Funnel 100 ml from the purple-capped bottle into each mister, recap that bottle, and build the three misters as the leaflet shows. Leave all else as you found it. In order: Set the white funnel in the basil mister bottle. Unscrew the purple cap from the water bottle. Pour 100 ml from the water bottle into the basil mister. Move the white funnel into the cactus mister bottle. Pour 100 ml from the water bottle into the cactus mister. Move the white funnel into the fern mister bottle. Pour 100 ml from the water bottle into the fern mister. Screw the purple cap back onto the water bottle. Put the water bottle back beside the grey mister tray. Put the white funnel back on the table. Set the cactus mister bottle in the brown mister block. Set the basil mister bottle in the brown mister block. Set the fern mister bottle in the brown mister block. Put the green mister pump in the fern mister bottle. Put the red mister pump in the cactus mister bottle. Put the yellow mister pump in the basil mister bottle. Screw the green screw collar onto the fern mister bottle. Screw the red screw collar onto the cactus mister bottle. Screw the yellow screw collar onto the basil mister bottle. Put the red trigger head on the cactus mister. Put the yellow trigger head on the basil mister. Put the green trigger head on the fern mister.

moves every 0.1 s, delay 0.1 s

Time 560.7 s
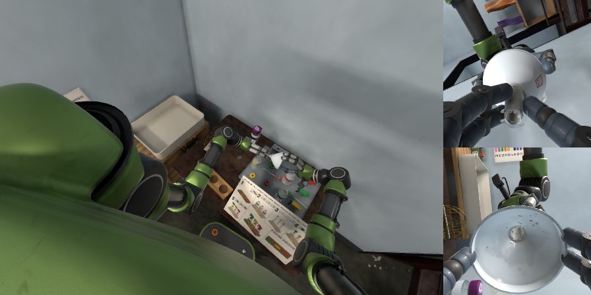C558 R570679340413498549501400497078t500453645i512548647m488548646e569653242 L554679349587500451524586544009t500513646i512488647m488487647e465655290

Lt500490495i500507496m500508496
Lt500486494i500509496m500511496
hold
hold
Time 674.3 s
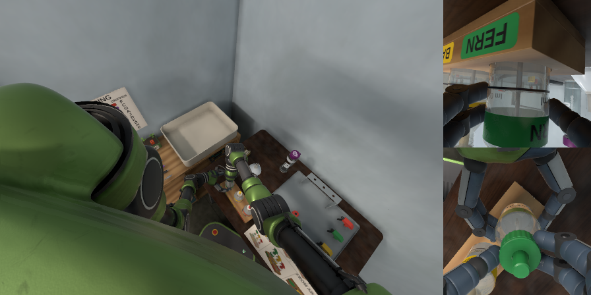C558 R510727333502600501538499592026t500479644i512523646m488521646e538639271 L509744334589542481521500598048t500534645i512468646m488468646e457658268

R500498499500571502500
R499498500501572502500
R499499500501572502500
R499498500501572501500
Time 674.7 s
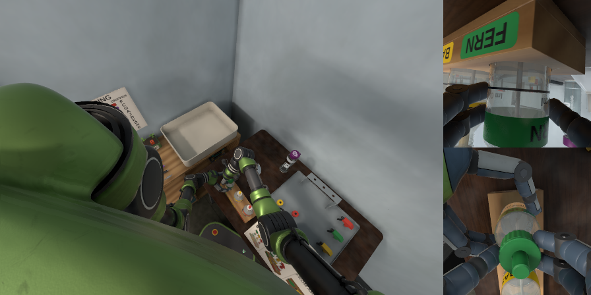C558 R510727333502600499592499540026t500479644i512522646m488521646e543648259 L509744334589542481521500598048t500534645i512468646m488468646e457657268

R500498500501571501500t500525489m500478491
R500498500502571501500
R500499500502570501500
R500498500503566501500
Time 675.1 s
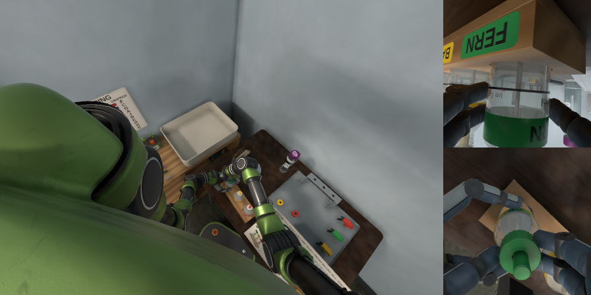C558 R510727333502600498597498474026t500479644i512522646m488521646e545652249 L509744334589542481521500598048t500534645i512468646m488468646e457657268

R500498500503555501500
R500498501503541501500t500519493i500483494m500483494
R500498501503524500500t500507498i500494498m500494498
R500498500502512500500t500499500i500501500m500501500
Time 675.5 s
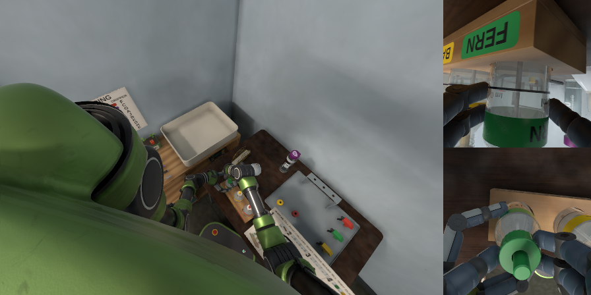C558 R510727334500600499567499426026t500479645i512523646m488521646e546655240 L509744334589542481521500598048t500534645i512468646m488468646e457658268

Rt500498500i500502500m500502500
R500498499501500500500t500497500i500503500m500503500
R500498499500492500500t500497500i500504500m500504500
R500499499500481500500i500503500
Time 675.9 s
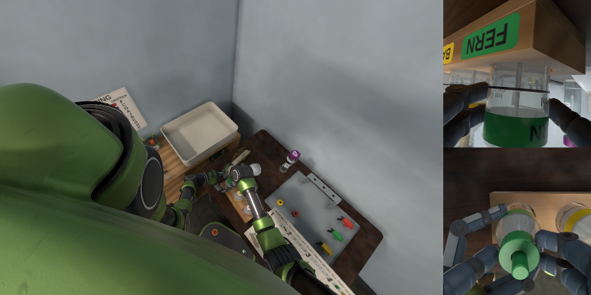C558 R510726334500600500564500423034t500475645i512526647m488525647e546655239 L509744334589542481521500598048t500534645i512468646m488468646e457658268

R500500498500463500500
R500500499500447500500t500499500 L500499499
R500499499500434500500t500499500m500501500
R499499499500426501500t500499500
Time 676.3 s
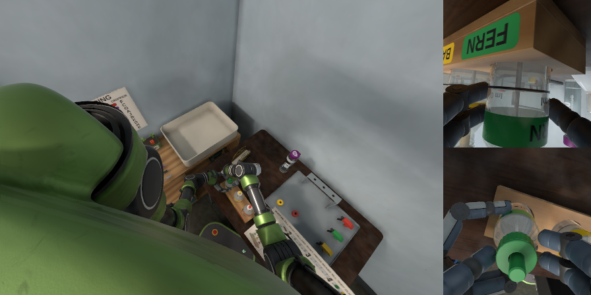C558 R510727333501600499588499452037t500473645i512528647m488527647e546654242 L509744334589542481521500598048t500533645i512468646m488468646e457658268

R499498499500423501500t500499500
R499498499499421502500
R500498499499421501500
R500498498499421501500
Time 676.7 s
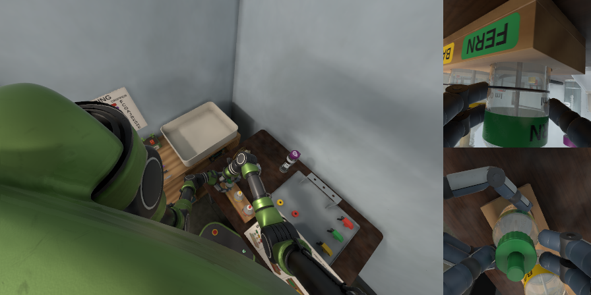C558 R510727333501600501594498533039t500472645i512528647m488528647e544650255 L509744334589542481521500598048t500533645i512468646m488468646e457657268

R500498498498422501500
R500498497498422500500
R500497497498421500500
R501497497499425499500t500499500
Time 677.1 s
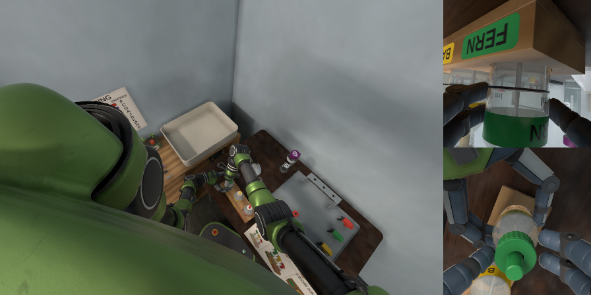C558 R510727333500600501528499596039t500472645i512528647m488528647e537639272 L509744333589542481521500598048t500533645i512468646m488468646e457657267

R501497497498445499500
R501498497499468499500
hold
R501499498500495499500
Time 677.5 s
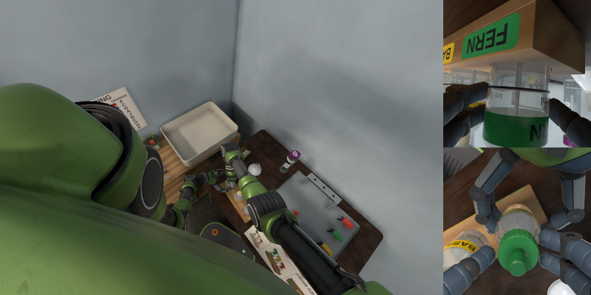C558 R511726333499600500482500598039t500471645i512528647m488528647e533635275 L509744333589542481521500598048t500534645i512468646m488468646e457658267

hold
hold
hold
R500500499501476500500
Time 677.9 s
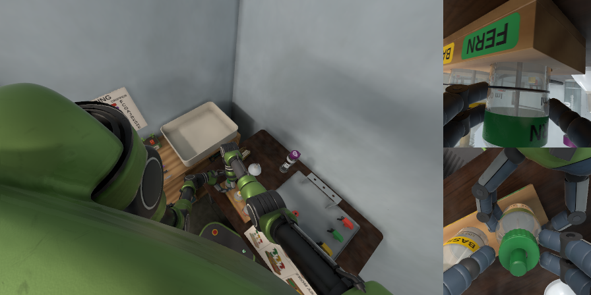C558 R511726333500600500479500598040t500471645i512528647m488528647e533635276 L509744333589542481521500598048t500533645i512468646m488468646e457657267

R501500499501453500500
R501500499500433500500
R501499499500426499500
R501499499499423499500
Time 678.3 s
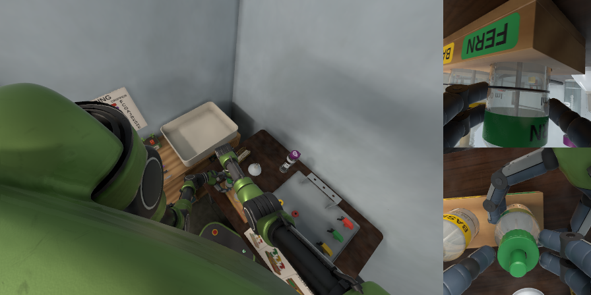C558 R511727333499600501436499577040t500471645i512528647m488528647e530636274 L509744333589542481521500598048t500533645i512468646m488468646e457657267

R501499499500422499500
R501499498500422499500
R502498498501425498500t500503501i500496500m500496500
R502498498501437498500t500504501i500495500m500495500
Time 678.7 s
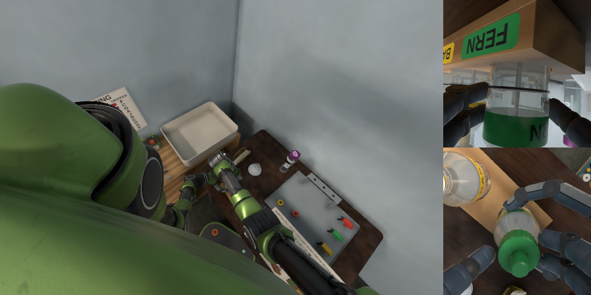C558 R511727334499600499400499494039t500471645i512527647m488527647e531645259 L509744334589542481521500598048t500533645i512468646m488468646e457657267

R502498499501452498500t500504500i500495500m500495500
R501499499501471499500t500506500i500495500m500495500
Rt500506500i500499500m500495500
Rt500501500m500499500
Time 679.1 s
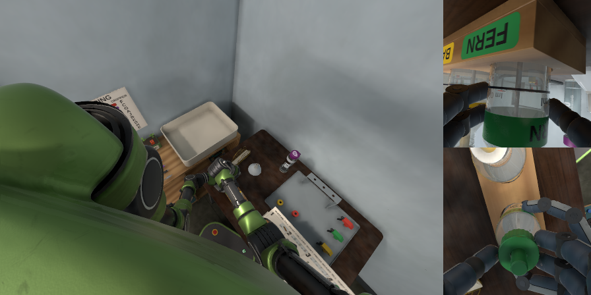C558 R511726334500600499411500455030t500476646i512524647m488522647e534649253 L509744334589542481521500598048t500534645i512468646m488468646e457658268

R500500498501500500500t500509496i500491497m500492497
R501500498500509500500t500517493i500483495m500486495
R501500498500520500500t500520492i500482494m500483494
R501500498500537500500t500518493i500484495m500485495
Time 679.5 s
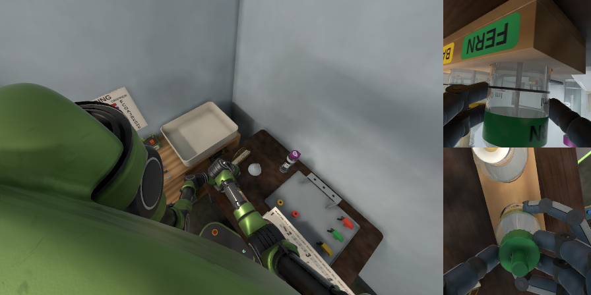C558 R511727334500600500410500457027t500478645i512523646m488521646e534649252 L509744334589542481521500598048t500533645i512468646m488468646e457658268

R500500498500552500500t500517493
R500500498500563500500
R500499498500569500500
R501499498500572499500t500518493i500483494m500484494
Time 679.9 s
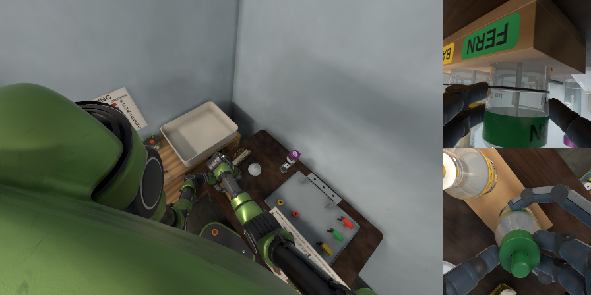C558 R511727334499600500401499510026t500479644i512523646m488521646e531645260 L509744334589542481521500598048t500533645i512468646m488468646e457658268

R501499498499573499500t500521492i500481494m500482494
R501499497499573499500t500523490i500479492m500480492
R501499498499573500500t500524489i500478492
R501499498499573500500m500480492
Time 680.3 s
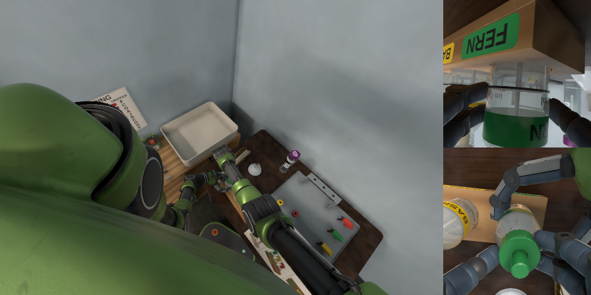C558 R511727333500600501445499584026t500479644i512522646m488520646e530635274 L509744334589542481521500598048t500534645i512468646m488468646e457658268

R501499498499573500500
R501499498500573500500
R500499499500573500500
R500499499500573501500
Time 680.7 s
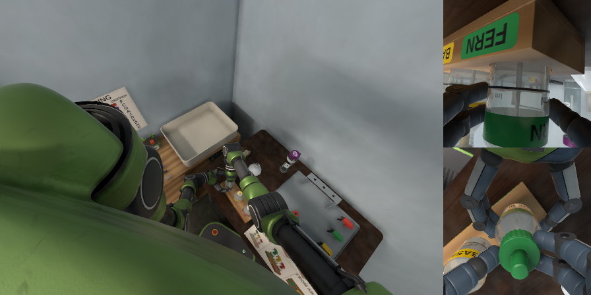C558 R510727333501600501511499599026t500479644i512522646m488520646e534636275 L509744334589542481521500598048t500534645i512468646m488468646e457658267

R500499499500573501500
R500499499500573501500
R500499499501573501500
R500499500501571501500
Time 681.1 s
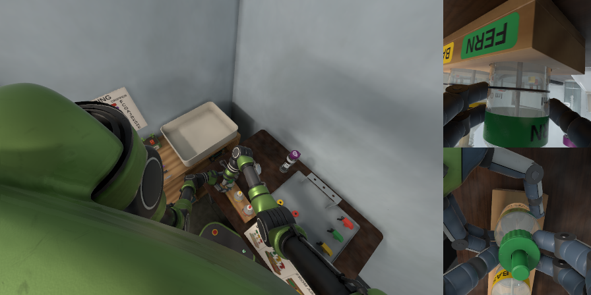C558 R510727333502600500578499562026t500479644i512522646m488520646e541644265 L509744334589542481521500598048t500534645i512468646m488468646e457658268

R500499500501568501500
R500499500501559501500
R500499500502550501500
R500499500502542501500
